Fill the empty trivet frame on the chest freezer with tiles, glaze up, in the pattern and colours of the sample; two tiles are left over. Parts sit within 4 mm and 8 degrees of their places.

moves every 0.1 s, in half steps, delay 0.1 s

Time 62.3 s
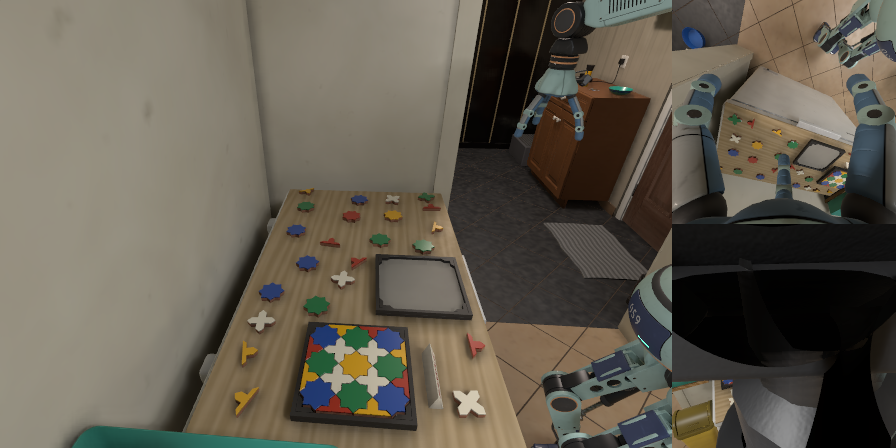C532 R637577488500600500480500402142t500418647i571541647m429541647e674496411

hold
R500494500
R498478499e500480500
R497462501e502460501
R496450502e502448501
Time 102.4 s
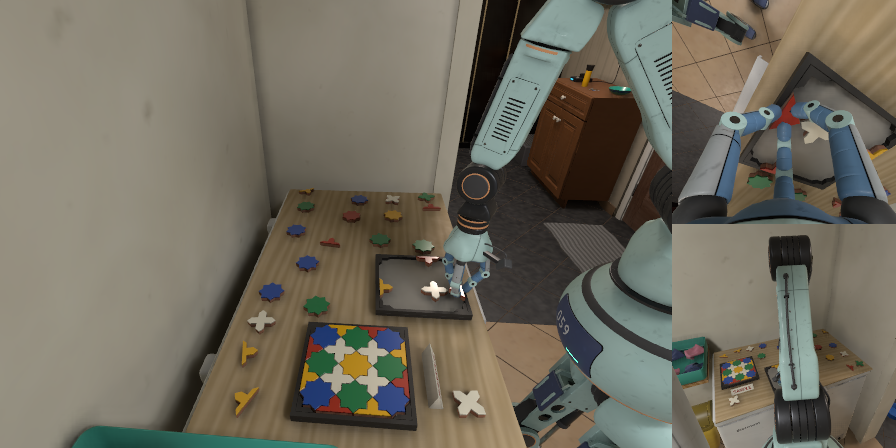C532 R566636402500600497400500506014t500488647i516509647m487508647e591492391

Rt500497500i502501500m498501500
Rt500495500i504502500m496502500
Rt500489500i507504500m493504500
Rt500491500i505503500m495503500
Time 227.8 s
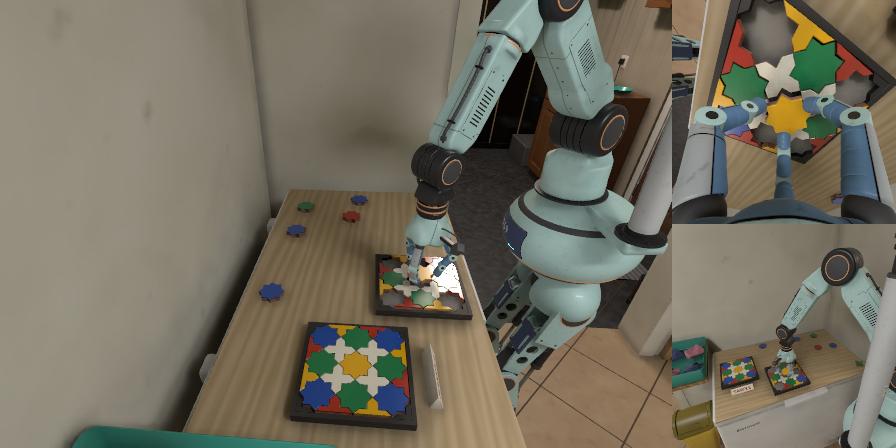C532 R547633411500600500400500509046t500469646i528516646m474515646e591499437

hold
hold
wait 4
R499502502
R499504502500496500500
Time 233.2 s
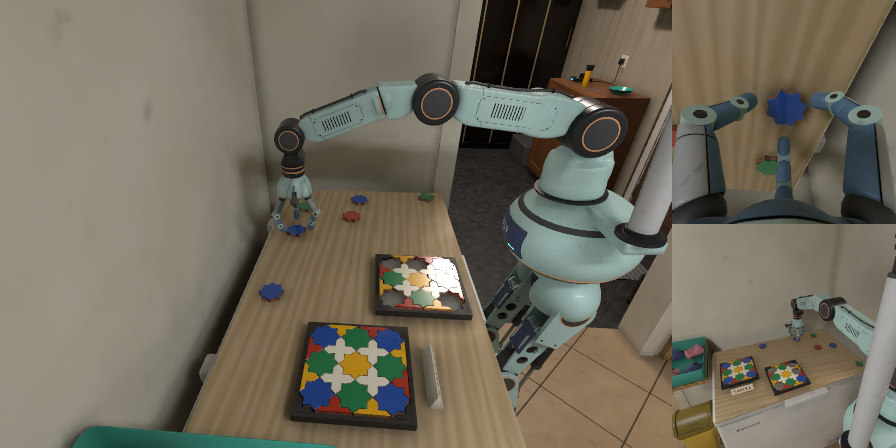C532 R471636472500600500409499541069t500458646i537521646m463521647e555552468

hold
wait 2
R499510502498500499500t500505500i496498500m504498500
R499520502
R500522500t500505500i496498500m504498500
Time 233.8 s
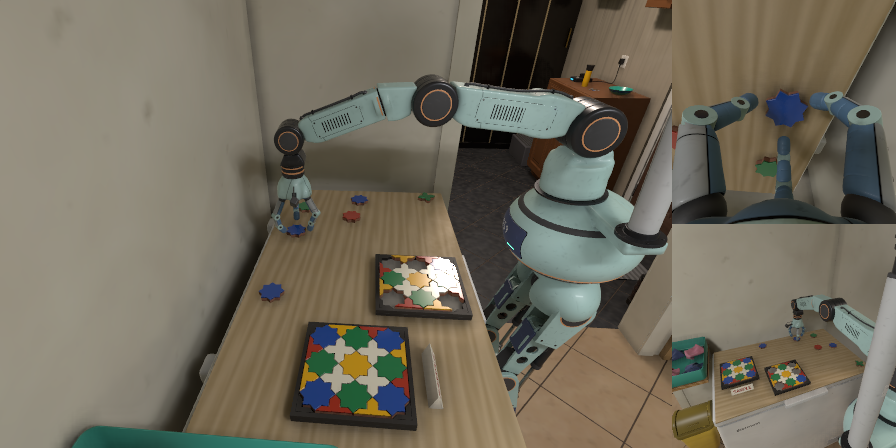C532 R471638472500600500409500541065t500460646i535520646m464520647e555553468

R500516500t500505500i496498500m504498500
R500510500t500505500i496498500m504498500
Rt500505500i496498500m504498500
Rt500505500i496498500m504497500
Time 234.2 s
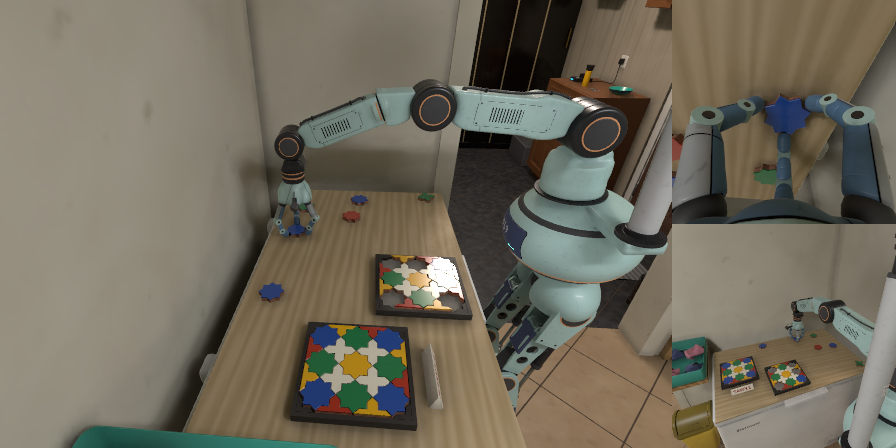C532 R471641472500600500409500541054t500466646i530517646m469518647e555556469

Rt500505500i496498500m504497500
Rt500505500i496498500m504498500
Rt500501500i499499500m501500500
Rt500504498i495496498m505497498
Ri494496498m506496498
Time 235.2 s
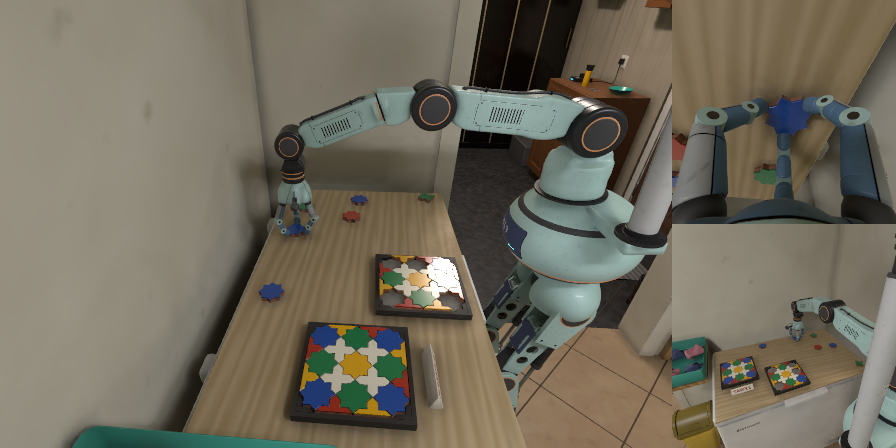C532 R471640472500600500409500541046t500470646i528516646m473515646e555555469

R546458460501492498500
R565468443501492498500
R576486436500492500500
R582496434500492500500
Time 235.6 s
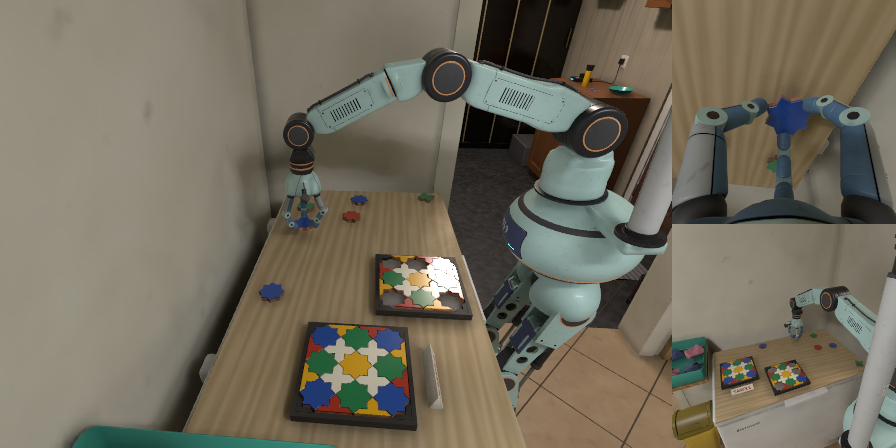C532 R480631464500600500407500537046t500470646i528516646m473515646e560536464

R583498432499492497500
R582500430499492497500
R582500430499492497500
R584500431501490498500
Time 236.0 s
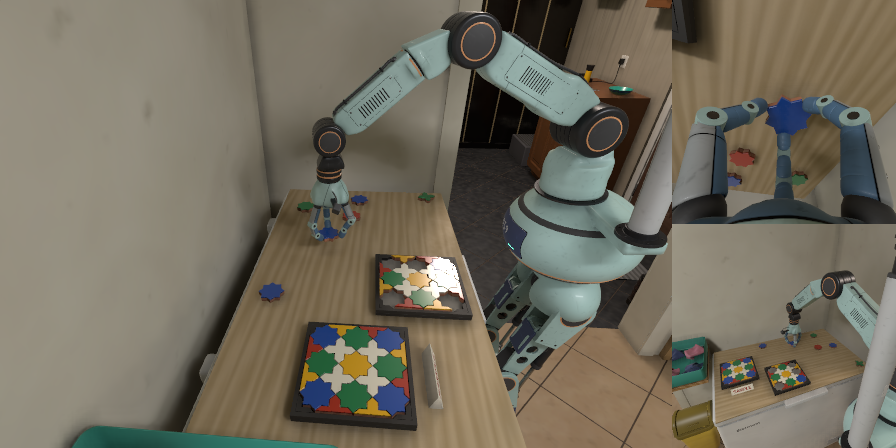C532 R497631449500600500405500532046t500470646i528516646m473515646e568519457

R582500434500490500500
R581500431498492499500
R581498431499492497500
R580498433499492497500
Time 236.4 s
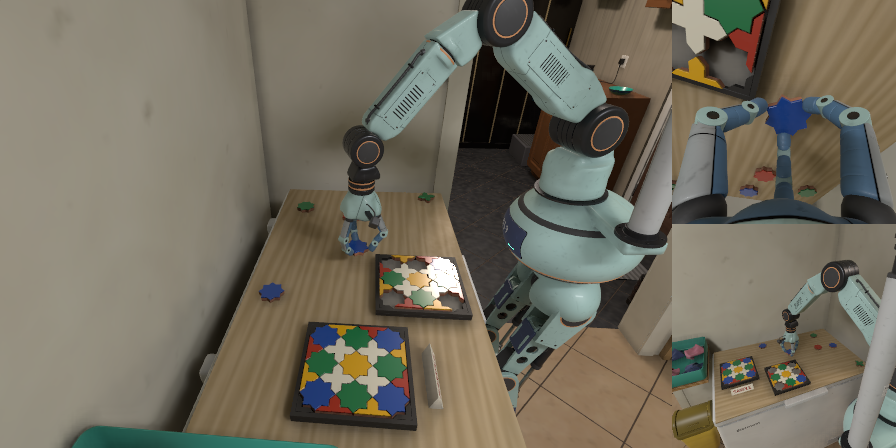C532 R515631434500600500403500525046t500470646i528516646m473515646e577509449

R581500431498492499500
R581500431500492500500
R581500431501492498500
R581500431499492497500
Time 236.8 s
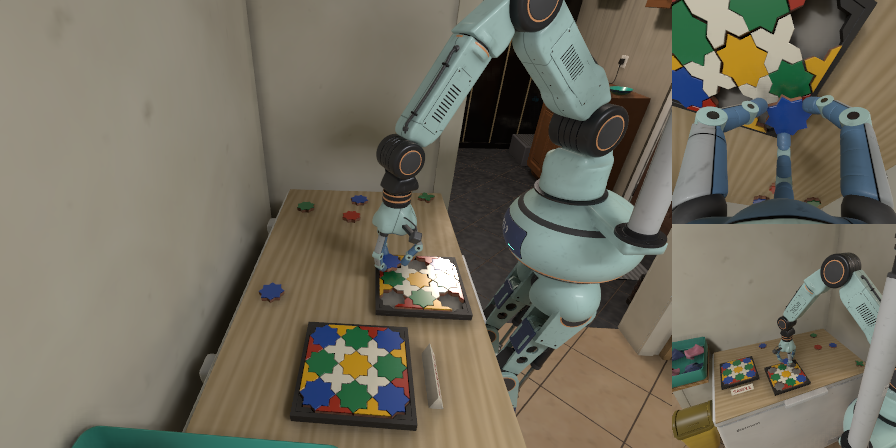C532 R533631419500600500402500519046t500470646i528516646m473515646e585503442

R581500431498490499500t500504499i495495498
R578500432498492499500
R577500434498492499500
R563502446500494500500
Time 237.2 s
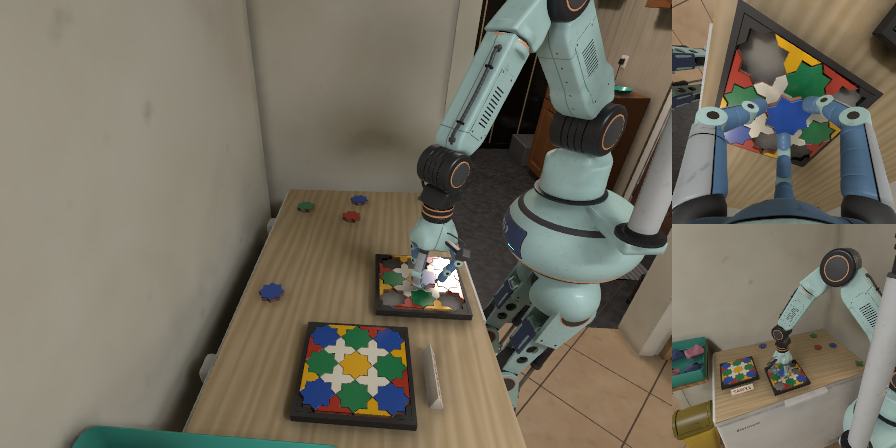C532 R550631404500600500401500513046t500470646i528516646m473515646e593499433

R548504461501496498500
R524508479
R506510494
R499506502498500499500
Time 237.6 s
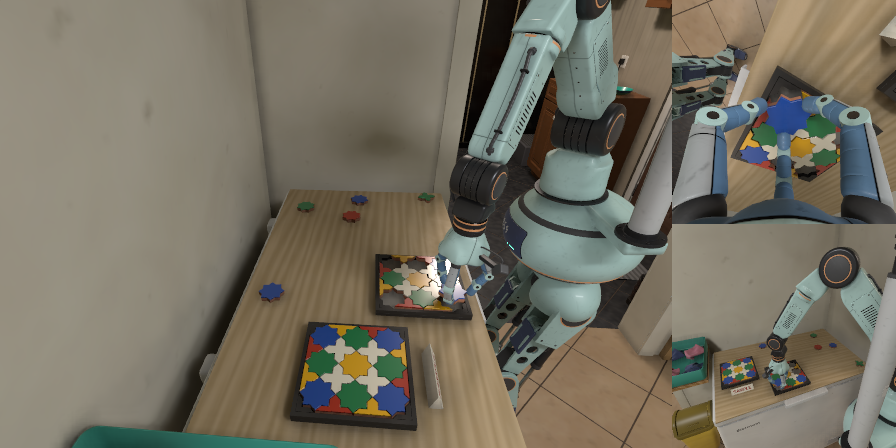C532 R561632395500600501400500509046t500470646i528515646m473515646e597499428

hold
hold
hold
hold
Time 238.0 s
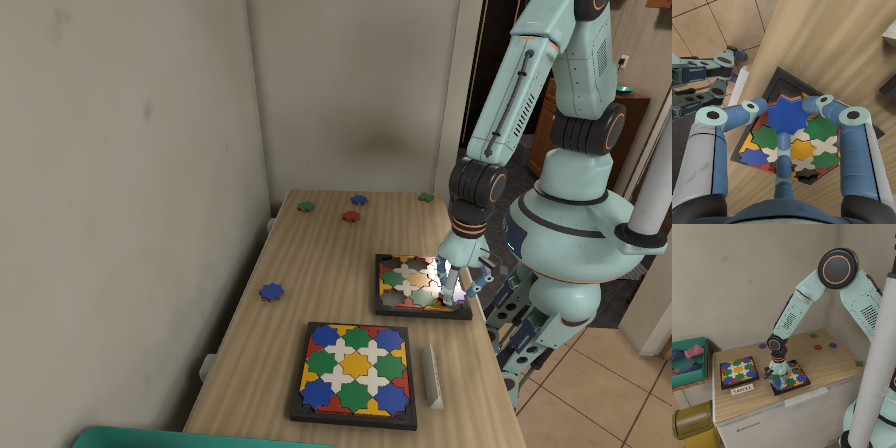C532 R561633395501600500400501509046t500470646i528515646m473515646e597499428

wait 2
R500502500i495497499m504497499
R498504499499500502500
R498506499
R498506499
R498508499
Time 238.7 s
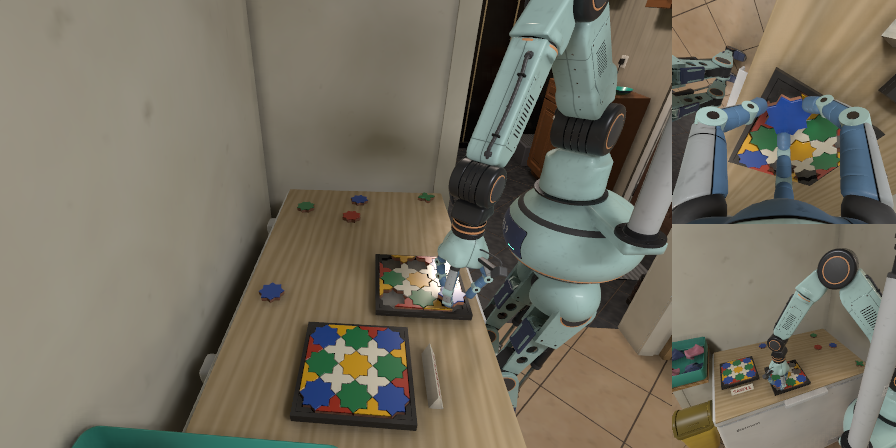C532 R560634395500600500400500509046t500470646i528516647m473515647e596499428

R499508502
R500506500
R500502500
hold
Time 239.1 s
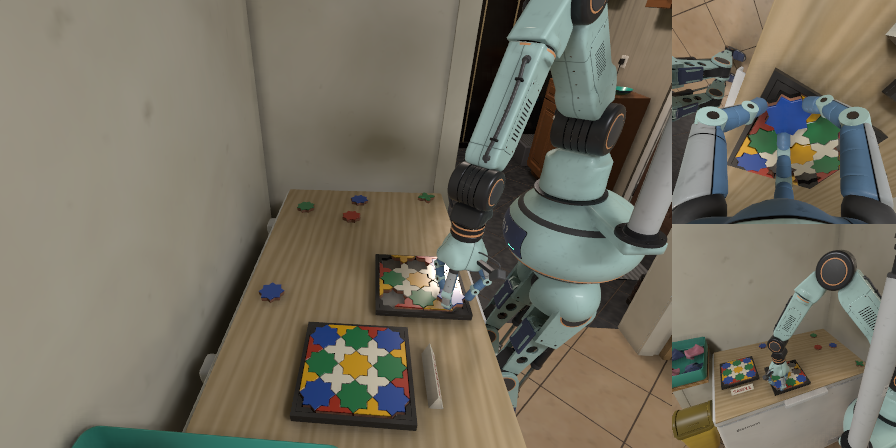C532 R560635395500600500400500509046t500470646i528516647m473515647e596500427

hold
Rt500502499i497498499m502498499
Rt500501500i499500500m501500500
Rt500498500i502501500m498501500
Rt500496500i504502500m496502500
Rt500495500i504502500m496503500
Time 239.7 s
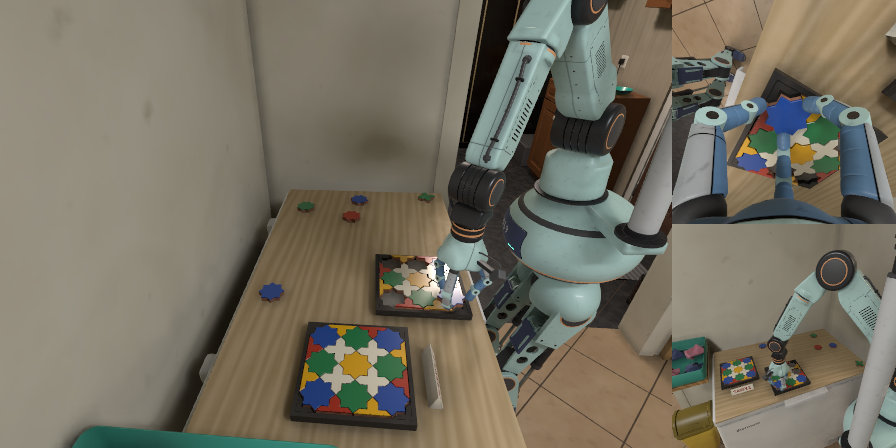C532 R560635395500600500400500509048t500469647i528516647m472515646e596500427

Ri504502500m496502500
Ri503502500m497502500
hold
Ri502501500m498501500
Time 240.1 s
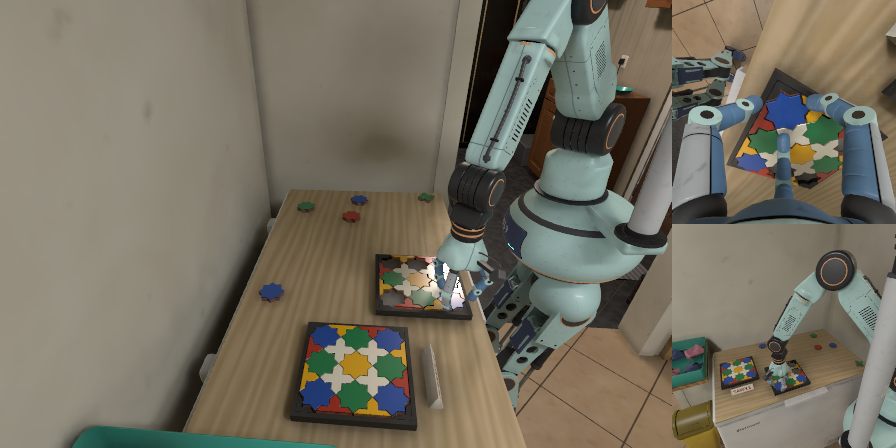C532 R560635395500600500400500509058t500464647i533518646m468518646e596500427

hold
hold
R500492500t500494500i504503500m494504501
R500484504i503502500m493505501
R491486527m496503500
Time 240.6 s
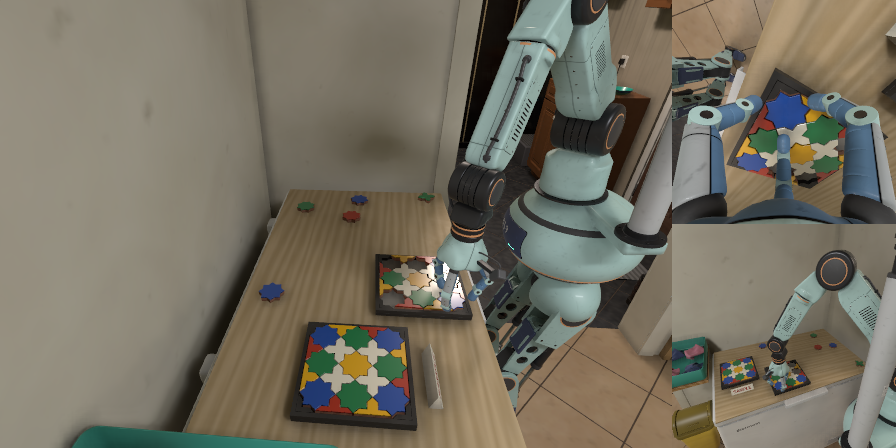C532 R560635395500600500400500509062t500462647i534520646m466519646e596500427

R481492554500504500500m500500499
R471496578m501499500
R467500594502504501500
R465500600502506501500
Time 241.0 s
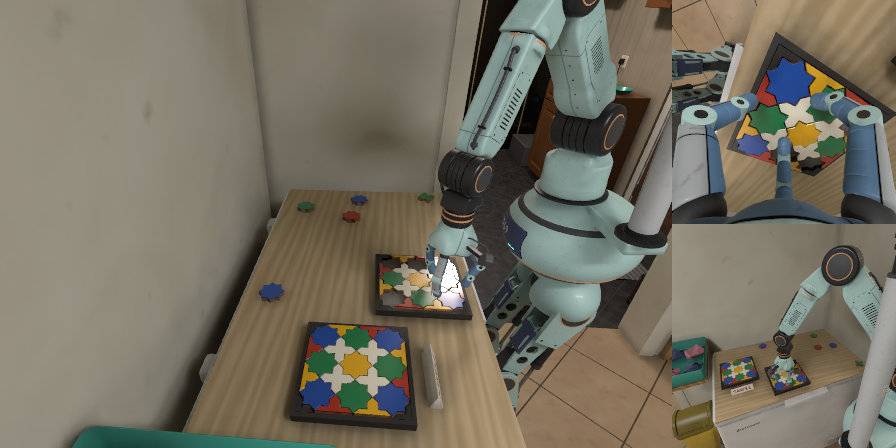C532 R557632405500600500401500511069t500458647i536521646m463521646e595497434

R465500600
R465500600500504500500
R465500600502506501500
R465500600502506501500
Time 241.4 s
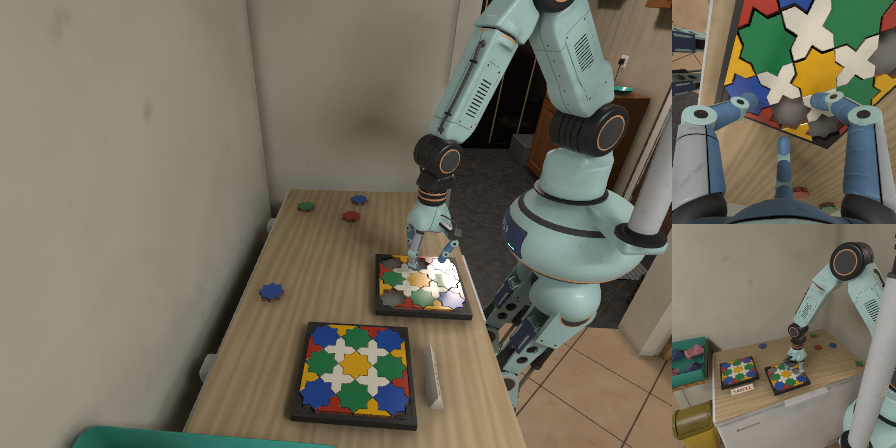C532 R549632427500600499401500514069t500458647i536521646m463521647e591496446

R465500600503504499500
R465500600503504499500
R464500602502506501500
R465500600
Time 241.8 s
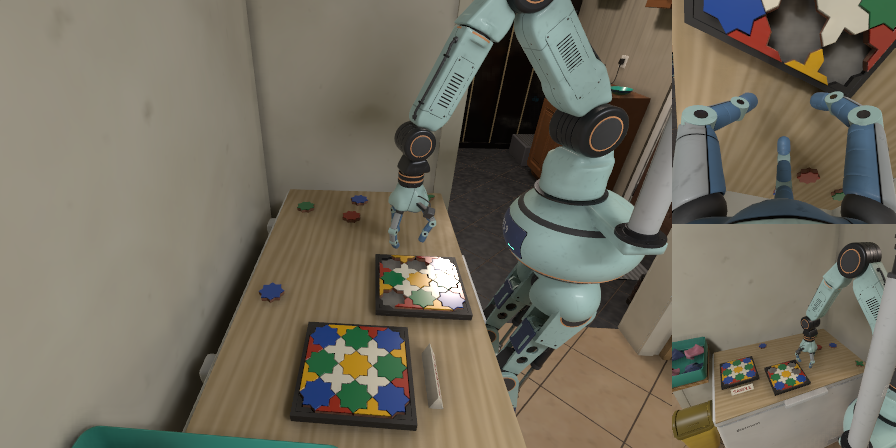C532 R542632450500600500402500518069t500458647i536521646m463521647e588497457

R465500600502504501500
R463500601502506501500
R465502600
R466500598500504500500
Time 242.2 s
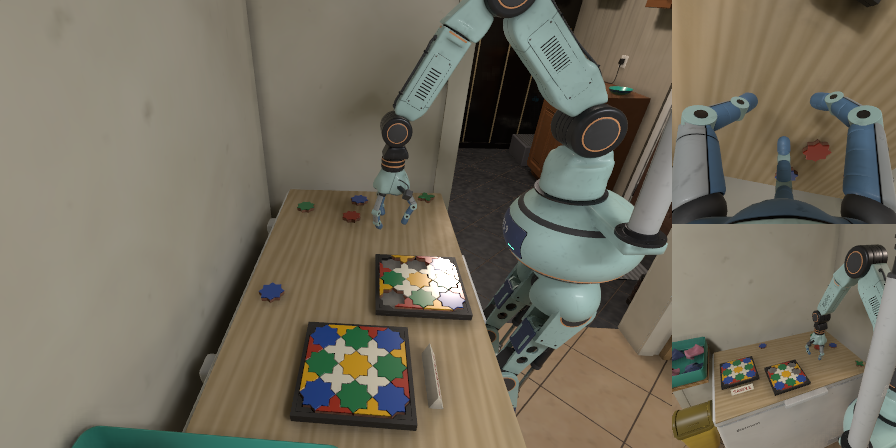C532 R534632472500600500402500522069t500458647i536521646m463521647e585499469

R465500600502506501500
R464500602503506499500
R464502602503504499500
R464502599502504501500
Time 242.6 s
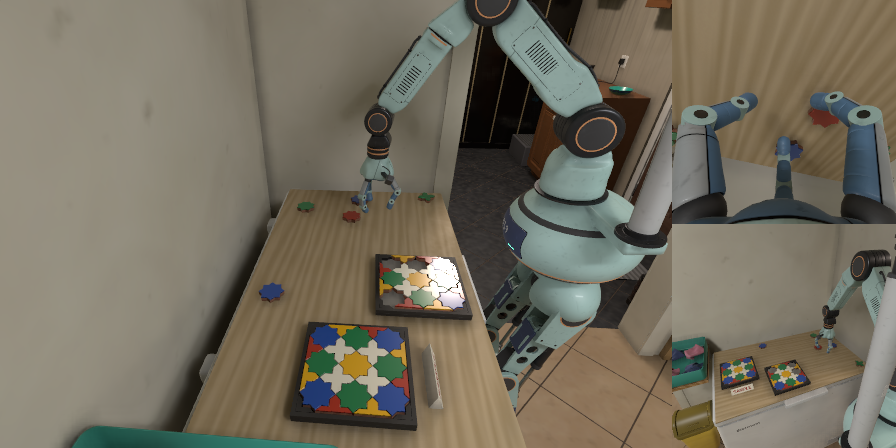C532 R527632494500600500403500526069t500458647i536521646m463521647e582504480

R467504594502504501500
R475512576500504500500
R483518550
R490518525
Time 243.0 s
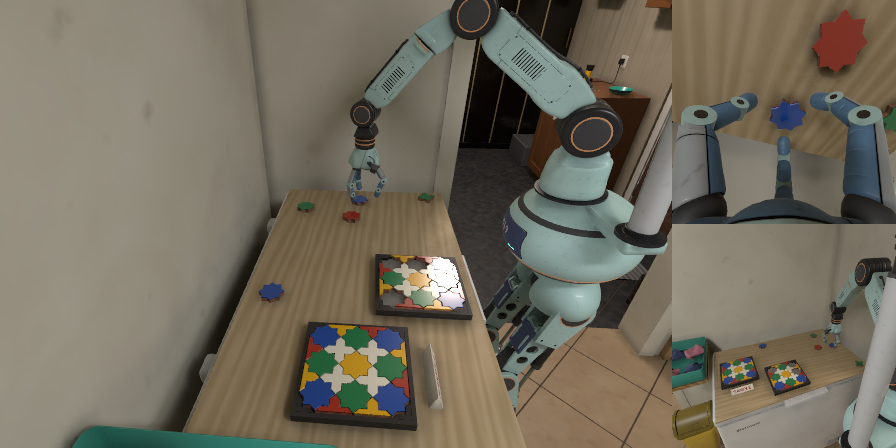C532 R521634514500600500404500528069t500458647i536521646m463521647e578511490

R497512505
R500506500
hold
hold
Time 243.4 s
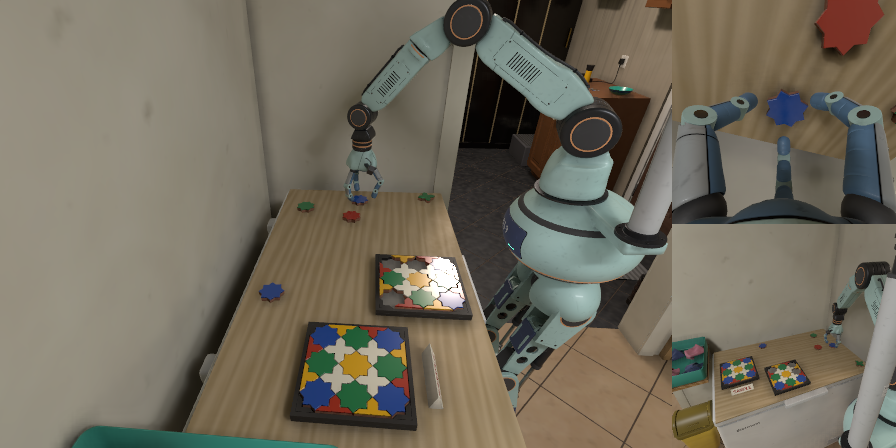C532 R519636517500600500404500529069t500458647i536521646m463521647e577514492

hold
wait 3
R500510500t500505500i496498500m505498500
R500518500500502500500
R500520500t500505500i496498500m505497500
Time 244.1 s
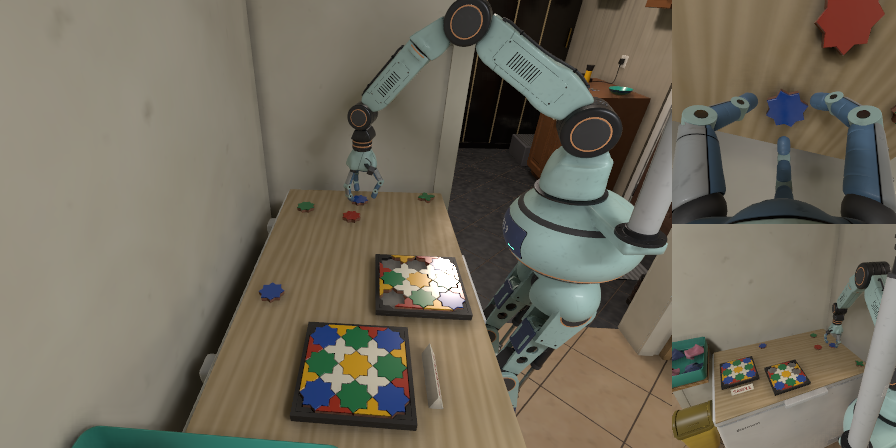C532 R519637517500600500404500529067t500459647i536521646m464521647e577514492

R500518500t500505500i496498500m505497500
Rt500505500i496498500m505497500
R500504500t500505500i496498500m505497500
Rt500505500i496497500m505497500
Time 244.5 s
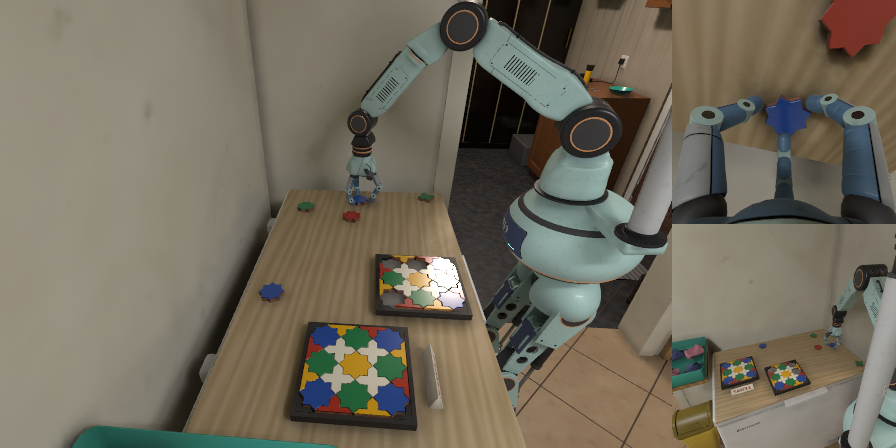C532 R519641517500600500404500529054t500466647i531518646m470517647e575517493

Rt500505500i496497500m505497500
Rt500499500i496497500m501499499
Rt500503499i496498499m505497498
Rt500505498i495497498m507496497
Rt500506498i495498498
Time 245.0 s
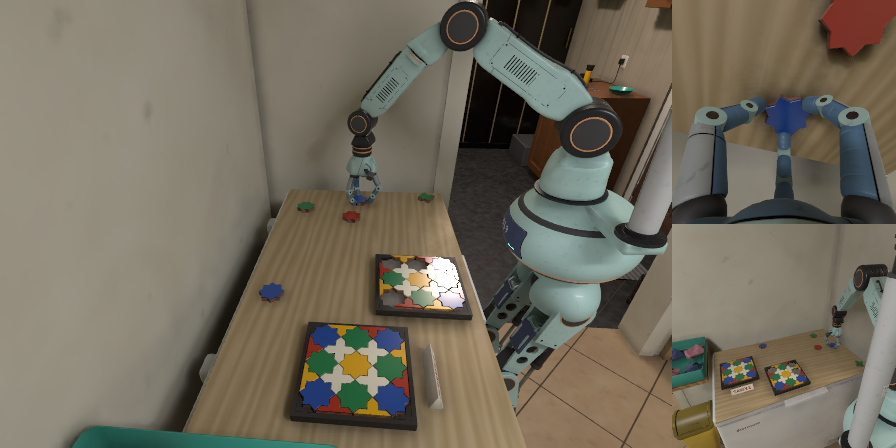C532 R519641517500600500404500529047t500468647i528516647m473516647e575517493

hold
hold
R500482500m506496498
R500466496
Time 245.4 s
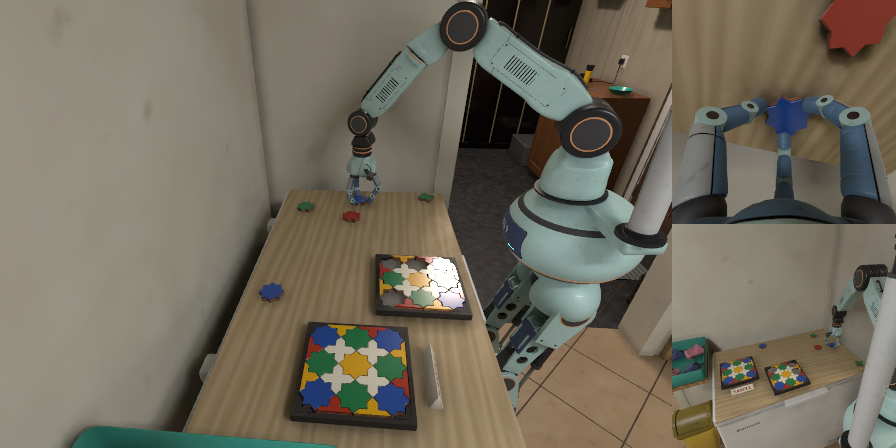C532 R519641517500600500404500529046t500470646i528516646m474516646e575517493

R503456471500498500500
R506456441500496500500
R509470413500494500500
R511488398500494500500
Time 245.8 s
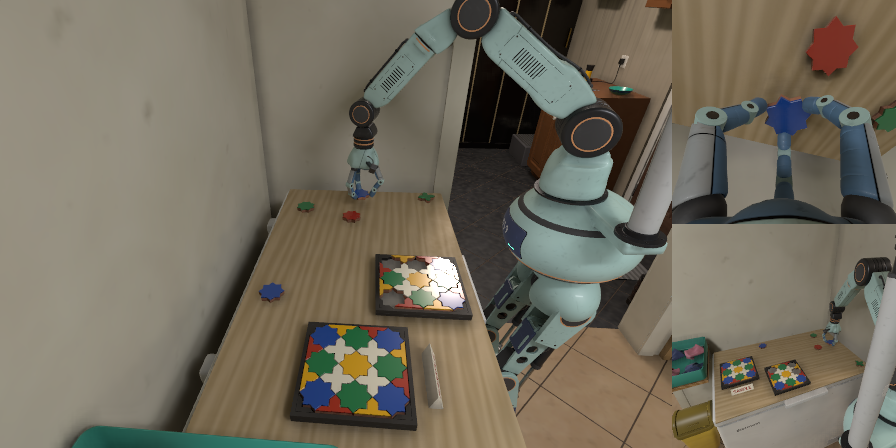C532 R520632508500600500404499528046t500470646i528516646m473516646e579510488

R511498393500494500500
R510498395
R512500391498496499500
R512500391498494499500
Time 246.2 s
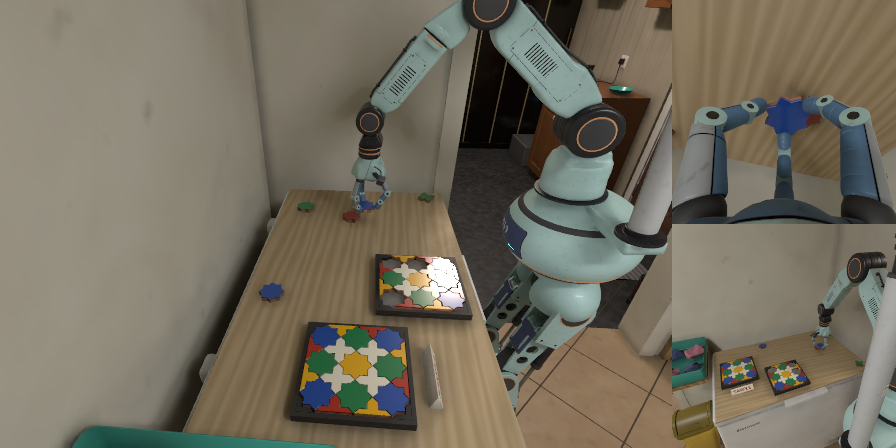C532 R522631485499600501403499524046t500470646i528516646m473516646e580505476

R511500393498494499500
R511500393500494500500
R511500393500494500500
R511500393
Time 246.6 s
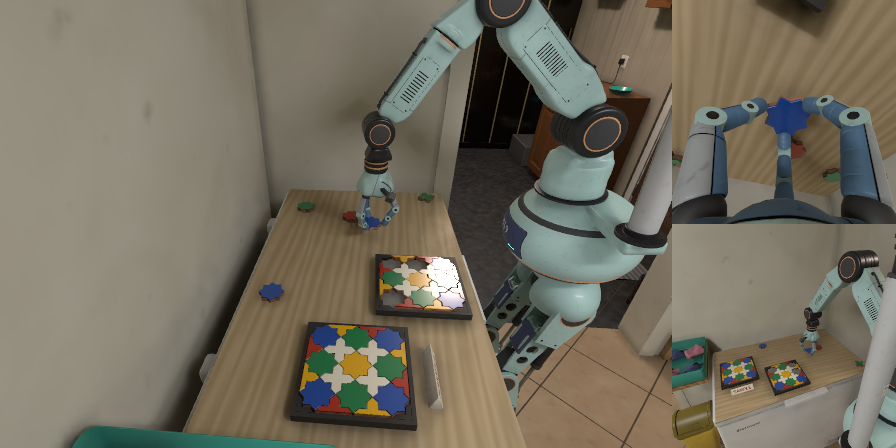C532 R524631461500600501402499519046t500470646i527516646m473516646e581503464

R511500393497496501500
R510500395498494499500
R511500393498494499500
R511500393
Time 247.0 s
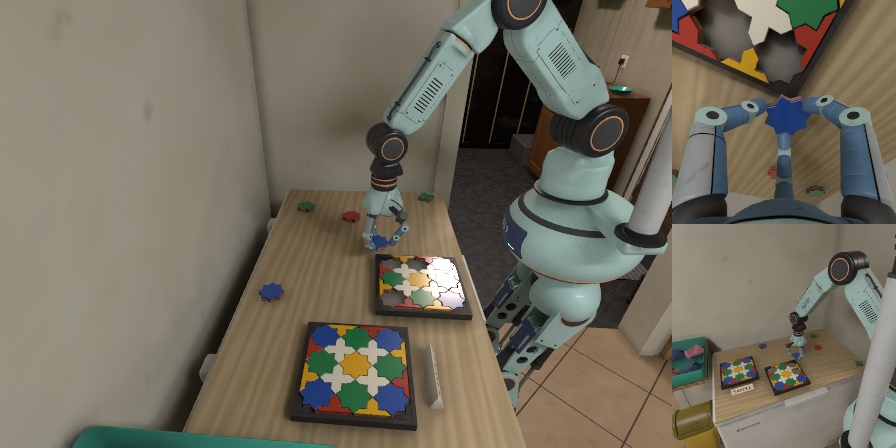C532 R526631438500600501401500516046t500470646i527516646m473516646e582503453

R512500391497496501500
R511500393500494500500
R511500393500494500500
R509502397498494499500
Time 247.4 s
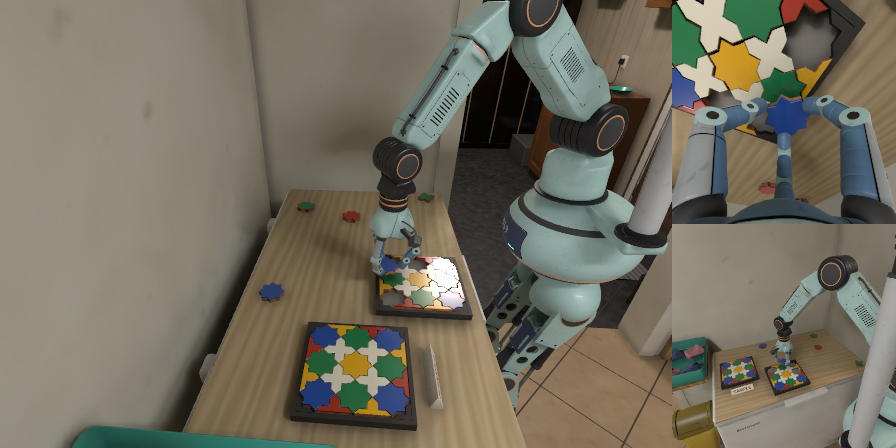C532 R528631414500600501401499512046t500470646i527516646m474516646e583505441

R508504417
R506504441497498501500
R504506470
R502508489i495496498m505496499
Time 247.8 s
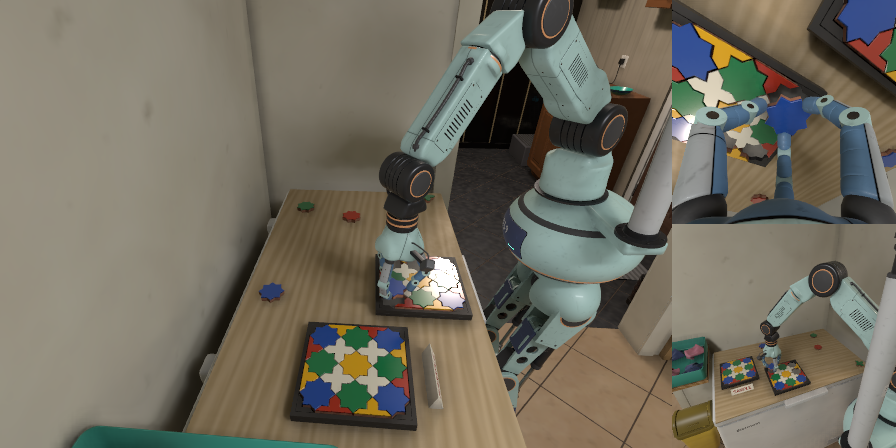C532 R530632398500600500401500510046t500470646i527516646m474516646e583509431

R500506500
hold
hold
hold
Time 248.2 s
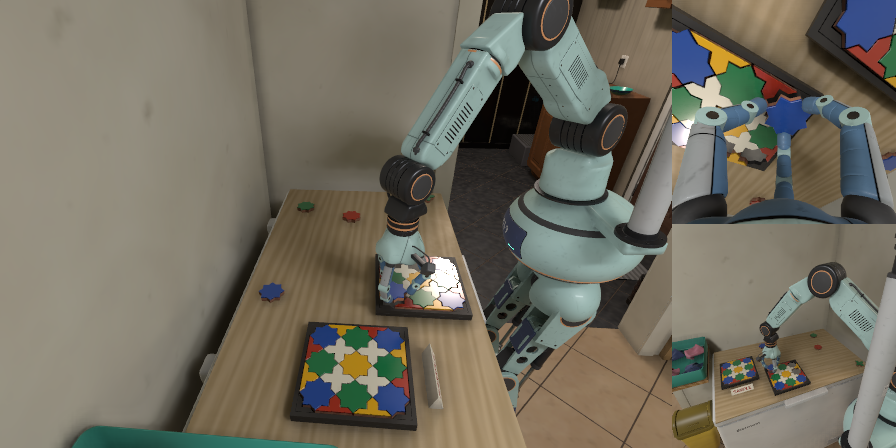C532 R530633398500600500400500510046t500469646i527516646m473515647e583510430

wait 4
R502504501503498499500
R502506501
R501506498
R500506500
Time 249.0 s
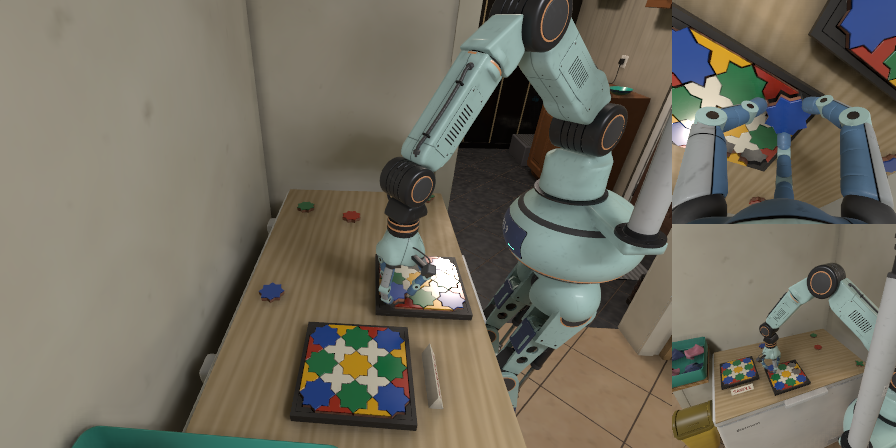C532 R530634398500600501400500509046t500469646i527516646m473515647e583510430

R500508500
hold
hold
R500500500
hold
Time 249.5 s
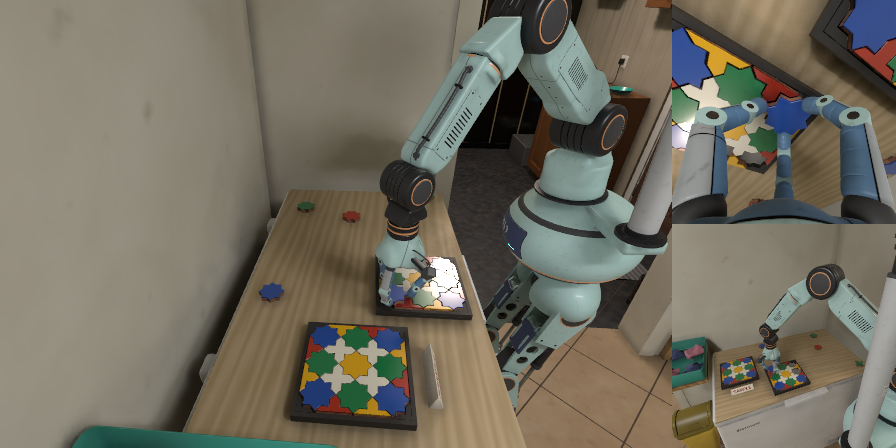C532 R530635398500600501400500509046t500469646i527516646m473515647e582511430

hold
Rt500502499i498499499m503498499
Rt500501500i499500500m500500501
Rt500498500i502501500m498501500
Rt500496500i504502500m496502500
hold
Ri501501500
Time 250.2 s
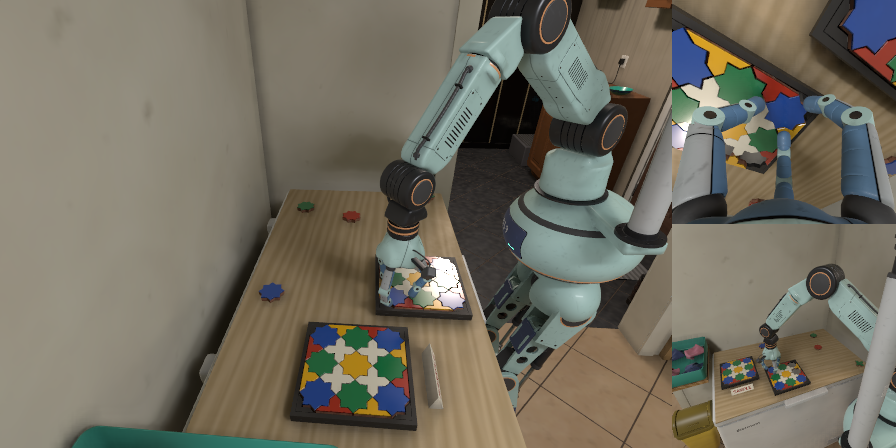C532 R530635398500600501400500509052t500466646i530517646m471517647e582511430

hold
hold
Rm499501500
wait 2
R500492500t500493500i506503500m494504500
R498484503
R488486525500496500500
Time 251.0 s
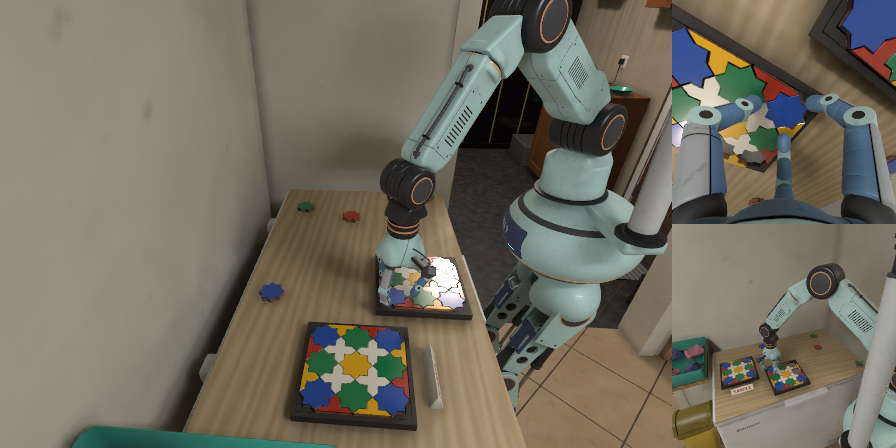C532 R530634398500600501400500509061t500461646i533519646m466520647e583511430

R476494551500492500500
R463498573500490500500
R456498585500488500500
R455500590500488500500
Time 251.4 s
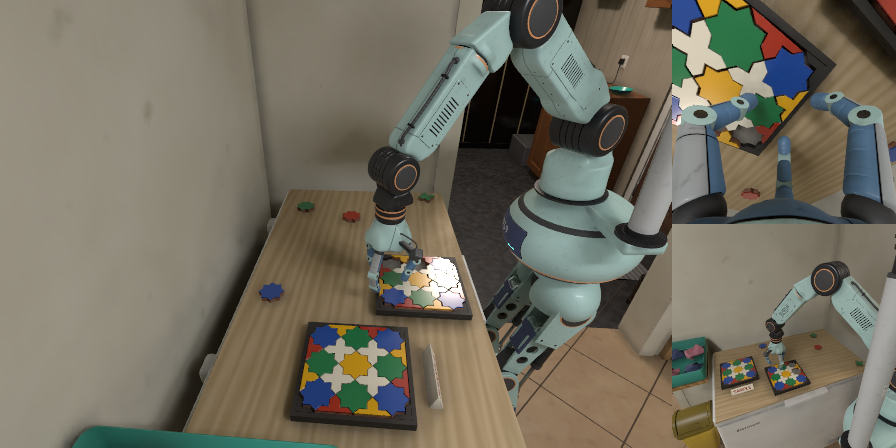C532 R524632410500600501400500503068t500458646i536521646m463522647e581510435

R455500590500490500500
R453500590500490500500
R453500590502490501500
R455502590502490501500
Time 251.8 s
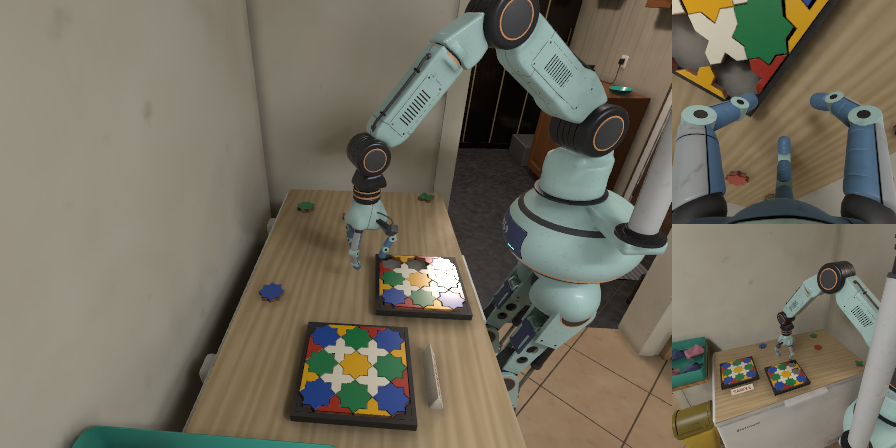C532 R514632430500600500400500495068t500458646i536521646m463522647e576511446

R455500590500490500500
R454500591500490500500
R455500590502490501500
R454500589502488501500
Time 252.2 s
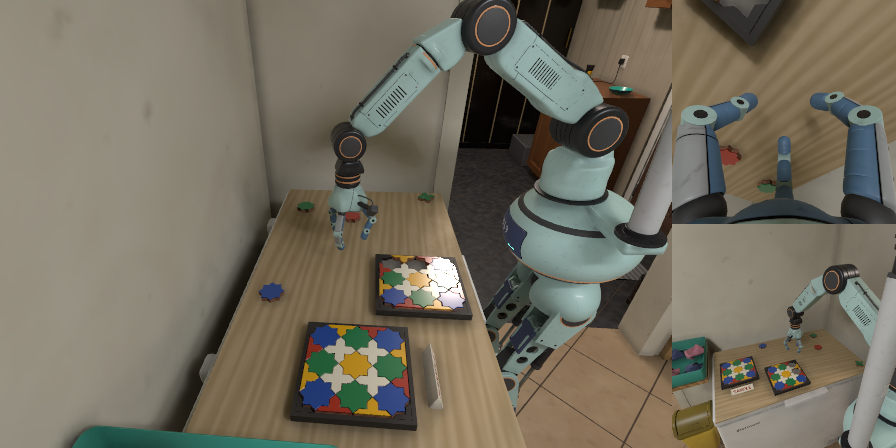C532 R505632450500600500401500487068t500458646i536521646m463522647e572514456

R454500589500488500500
R455502590500490500500
R454502591502490501500
R455500590502490501500
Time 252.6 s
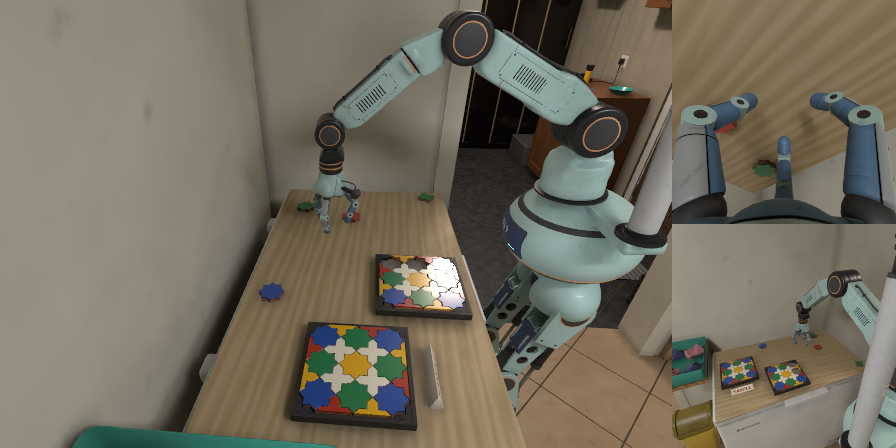C532 R495632470500600500402500479068t500458646i536521646m463522647e567521466

R456500588500490500500
R454500589500490500500
R453502590502490501500
R455502590501490503500
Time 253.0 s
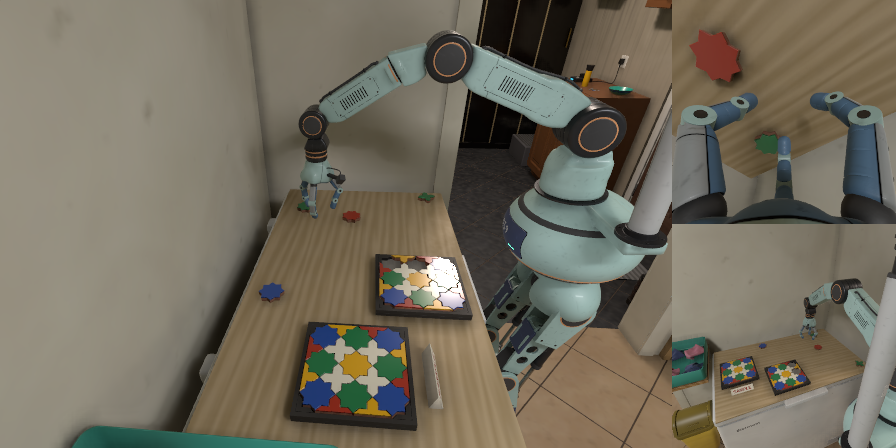C532 R485632489501600500404501471068t500458646i536521646m463522647e563531476

R456506588499488502500
R464512567500492500500
R475520548502494501500
R487516523
